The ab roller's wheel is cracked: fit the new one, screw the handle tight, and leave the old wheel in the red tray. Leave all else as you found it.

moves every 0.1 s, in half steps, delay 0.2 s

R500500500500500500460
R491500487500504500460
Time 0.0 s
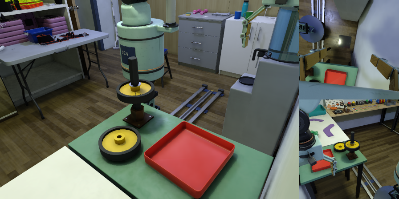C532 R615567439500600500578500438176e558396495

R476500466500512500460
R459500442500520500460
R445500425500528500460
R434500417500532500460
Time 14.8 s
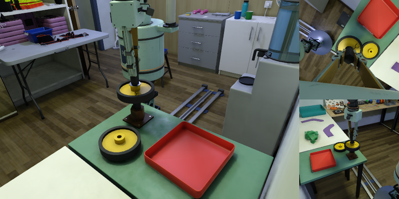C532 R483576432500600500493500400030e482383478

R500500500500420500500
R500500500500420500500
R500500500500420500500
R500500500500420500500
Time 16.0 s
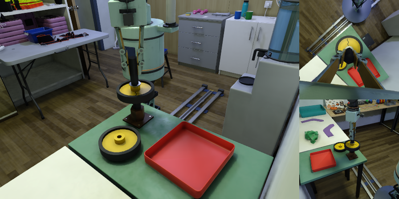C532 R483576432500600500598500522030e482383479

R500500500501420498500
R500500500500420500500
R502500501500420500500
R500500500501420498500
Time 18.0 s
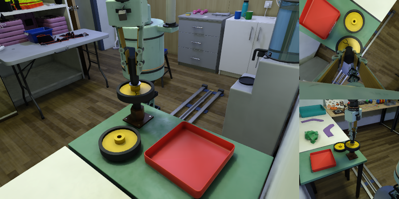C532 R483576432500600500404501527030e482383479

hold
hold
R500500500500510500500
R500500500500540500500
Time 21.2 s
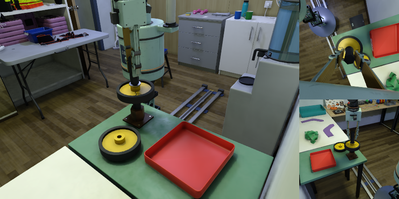C532 R483576432500600500528500404047e482383479

R500500500500580500500
R500500500500580500500
R500500500500580500500
R500500500500580500500
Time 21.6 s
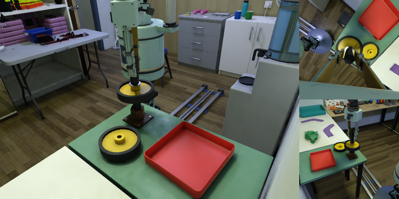C532 R483576432500600500467500406047e482383479

R500500500500564500500
R500500500500532500500
hold
hold
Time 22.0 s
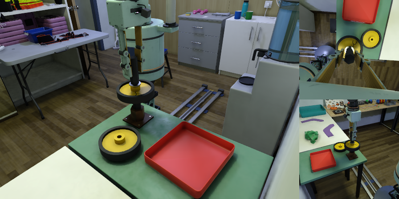C532 R483576432500600500429500430047e482383479

R500500500500498500460
R500500500500500500460
R500500500500500500460
R500500500500500500463
hold
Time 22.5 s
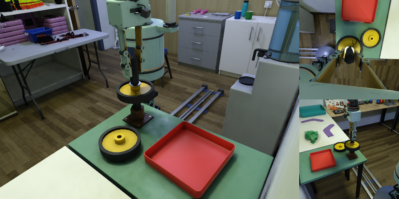C532 R483576432500600500429500430032e482383479

hold
R500500500500496500500
R500500500500468500500
R500500500500436500500
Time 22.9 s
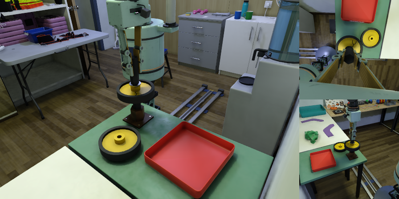C532 R483576432500600500429500430030e482383479

R500500500500422500500
R500500500500420500500
R500500500500420500500
R500500500500420500500
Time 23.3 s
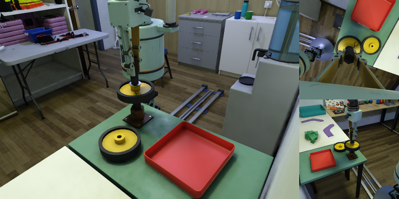C532 R483576432500600500462500408030e482383479

R500500500500420500500
R500500500500420500500
R500500500501420498500
R500500500501420498500
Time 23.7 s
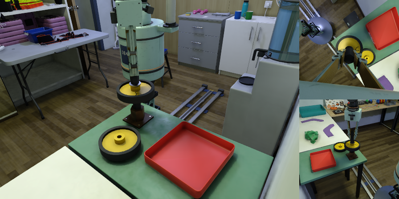C532 R483576432500600500530500405030e482383479

R501500503500418500500
R501500503500420500500
R500500500501420498500
R500500500501420498500
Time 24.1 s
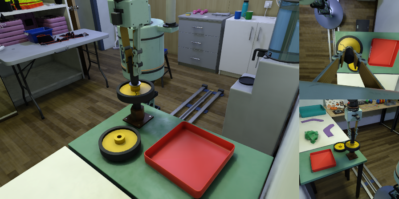C532 R483576432499600500580500440030e482383479

R502500501500420500500
R502500501500420500500
R500500500501420498500
R499500502501420498500
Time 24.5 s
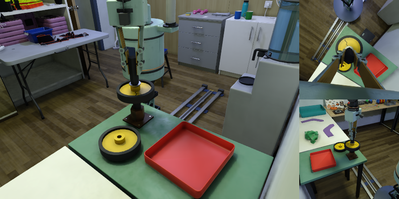C532 R483576432499600499600501498030e482383479

R501500503500420500500
R502500501502420501500
R500500500502420501500
R499500502501420498500
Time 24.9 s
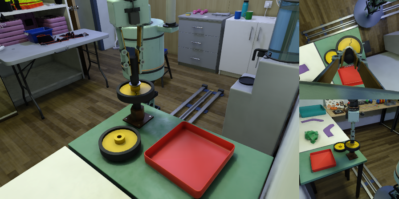C532 R483576432500600499587501549030e482383479

R499500502500420500500
R500500500502418501500
R502500501502418501500
R499500502502420501500
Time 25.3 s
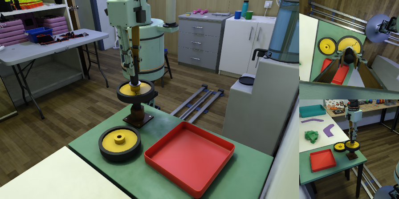C532 R483576432500600499535501594030e482383479

R499500502500420500500
R500500500502420501500
R500500500502420501500
R500500500502420501500
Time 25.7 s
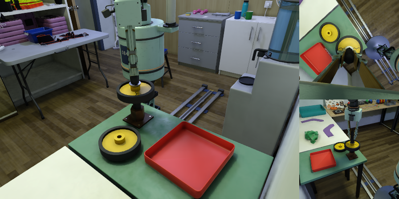C532 R483576432500600499482501598030e482383479

R499500502500420500500
R500500500500420500500
R500500500500418500500
R500500500500426500500
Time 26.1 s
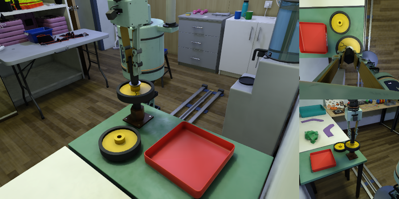C532 R483576432500600500423501564030e482383479

R500500500500458500500
R500500500500488500500
hold
hold
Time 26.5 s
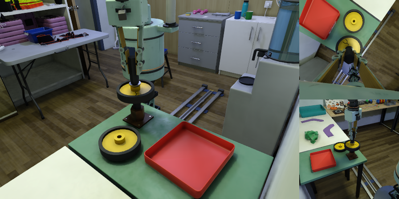C532 R483576432500600500403500526030e482383479

R500500500500500500516
hold
hold
hold
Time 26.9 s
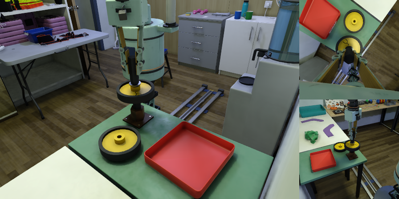C532 R483576432500600500403500526038e482383479

R500500500500508500500
R500500500500538500500
R500500500500566500500
R500500500500580500500
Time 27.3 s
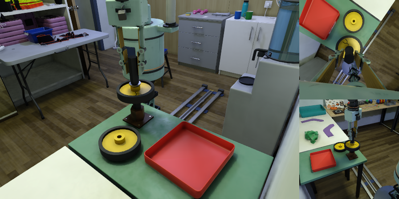C532 R483576432500600500407500538047e482383479

R500500500500582500500
R500500500500580500500
R500500500500580500500
R500500500500580500500
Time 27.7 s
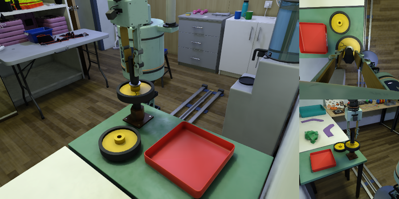C532 R483576432500600500446500584047e482383479

R502500501502580501500
R502500501502580501500
R500500500500580500500
R498500499500580500500
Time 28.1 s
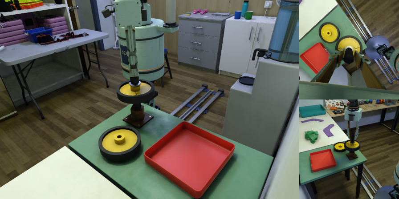C532 R483576432500600500497500600047e482383479

R500500500500580500500
R500500500500580500500
R500500500500580500500
R500500500500580500500
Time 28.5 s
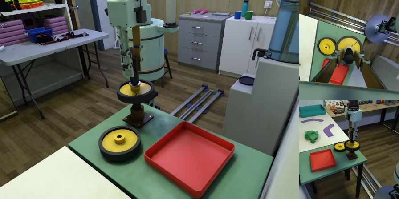C532 R483576432500600500556500583047e482383479

R500500500500580500500
R500500500500580500500
R500500500500580500500
R500500500500580500500
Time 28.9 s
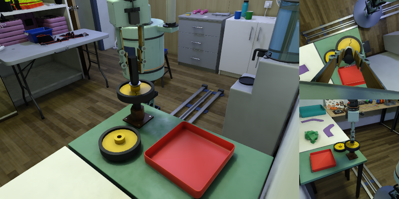C532 R483576432500600500596500527047e482383479

R500500500500580500500
R500500500500580500500
R500500500500580500500
R500500500500580500500
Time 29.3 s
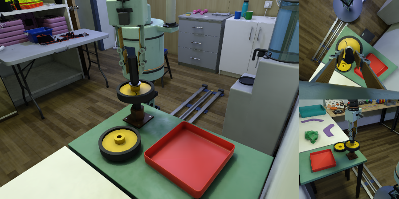C532 R483576432500600500594500466047e482383479

R500500500500580500500
R500500500500580500500
R500500500500580500500
R500500500500580500500
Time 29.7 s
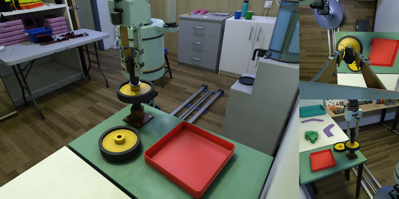C532 R483576432500600500557500418047e482383479

R500500500500580500500
R500500500500580500500
R500500500500580500500
R500500500500580500500
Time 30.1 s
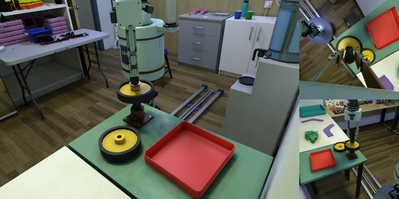C532 R483576432500600500499500400047e482383479

R500500500500580500500
R500500500500580500500
R500500500500566500500
R500500500500534500500
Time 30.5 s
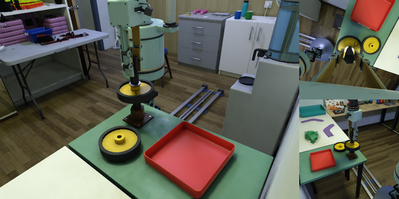C532 R483576432500600500447500415047e482383479

R500500500500510500500
hold
hold
R500500500500498500460
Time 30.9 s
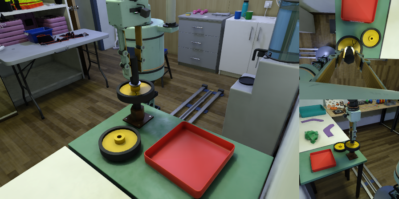C532 R483576432500600500429500430047e482383479

R500500500500500500460
R500500500500500500460
R500500500500500500465
hold
hold
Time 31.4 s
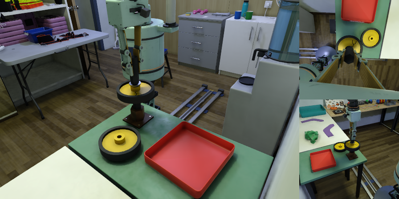C532 R483576432500600500429500430031e482383479

R502500501500486500500
R502500501500454500500
R500500500500430500500
R500500500500420500500
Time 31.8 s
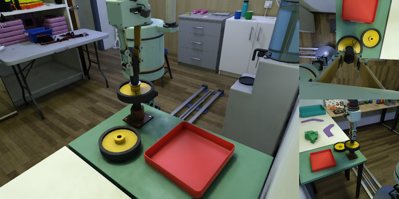C532 R483576432500600500436500424030e482383479

R500500500498418499500
R502500501498420499500
R500500500500420500500
R502500501500420500500
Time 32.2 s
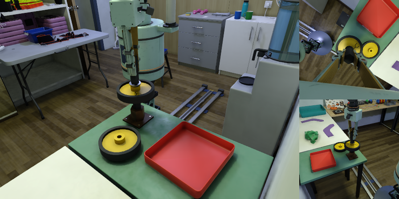C532 R483576432500600500491500400030e482383479

R502500501501420498500
R500500500501420498500
R499500502501420498500
R501500503501420498500
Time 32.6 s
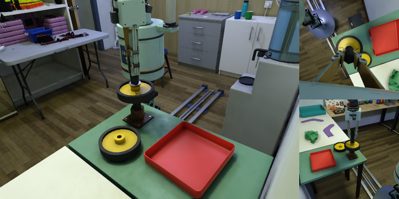C532 R483576432499600500550500413030e482383479

R502500501501420498500
R502500501501420498500
R501500503501418498500
R501500503501418498500
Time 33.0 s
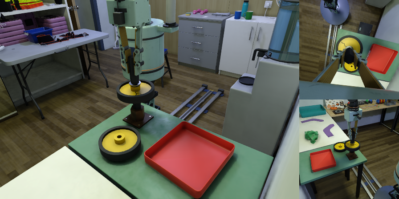C532 R483575432500600500591500458030e482383479

R499500502501420498500
R499500502501420498500
R502500501502420501500
R502500501502420501500
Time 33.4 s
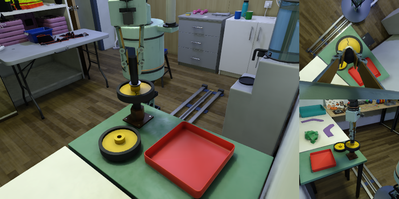C532 R483575432500600499598500519030e482382479

R500500500502420501500
R499500502501420498500
R499500502503420499500
R500500500502420501500
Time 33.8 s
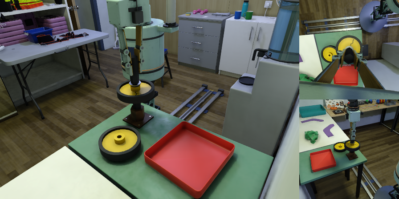C532 R483575432500600499569501573030e482382479

R500500500502420501500
R499500502502420501500
R499500502500420500500
R499500502500420500500
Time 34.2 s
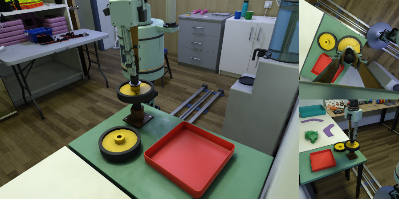C532 R483575432500600500522500598030e482383479

R500500500502418501500
R500500500502418501500
R500500500500420500500
R499500502500420500500
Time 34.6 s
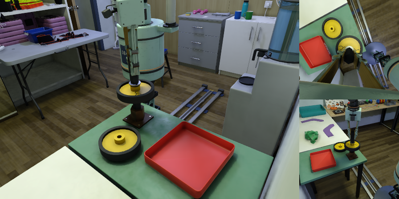C532 R483575432500600500460500592030e482382479

R500500500500420500500
R500500500500420500500
R500500500500438500500
R500500500500472500500
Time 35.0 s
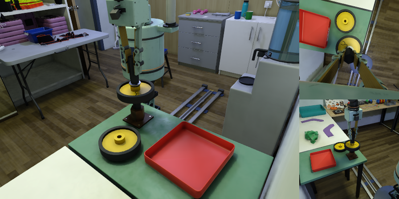C532 R483575432500600500411500545030e482382479

hold
R500500500500500500500
hold
R500500500500500500516
hold
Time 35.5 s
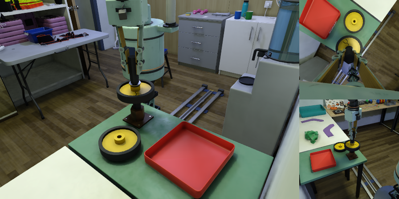C532 R483575432500600500403500526030e482382479

hold
hold
hold
hold
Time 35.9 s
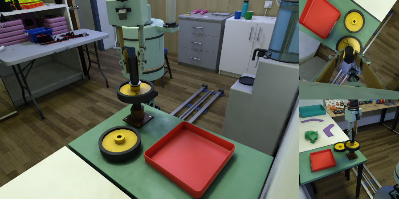C532 R483575432500600500403500526047e482382479

R500500500500518500500
R500500500500552500500
R500500500500574500500
R500500500500580500500
R500500500500580500500
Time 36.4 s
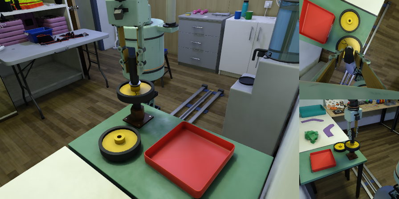C532 R483575432500600500417500556047e482382479

R500500500500580500500
R500500500500580500500
R500500500502580501500
R500500500502580501500
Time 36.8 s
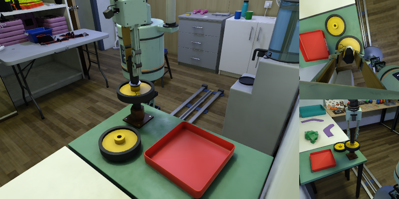C532 R483575432500600500465500594047e482382479

R500500500500580500500
R500500500500582500500
R500500500500580500500
R501500498500580500500
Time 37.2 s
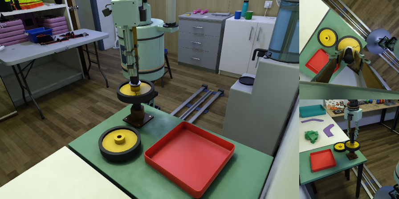C532 R483575432500600500527500596047e482383479

R500500500500580500500
R500500500500580500500
R500500500500580500500
R500500500500580500500
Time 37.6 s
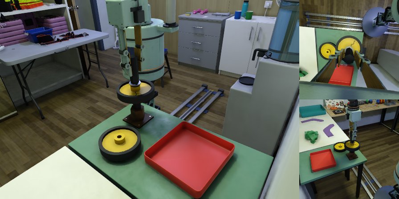C532 R483575432500600500578500563047e482383479

R500500500500580500500
R500500500500580500500
R500500500500580500500
R500500500500580500500
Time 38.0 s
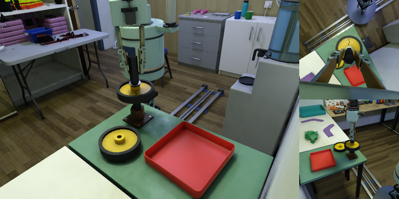C532 R483575432500600500600500506047e482383479

R500500500500580500500
R502500501500580500500
R502500501500580500500
R500500500500580500500
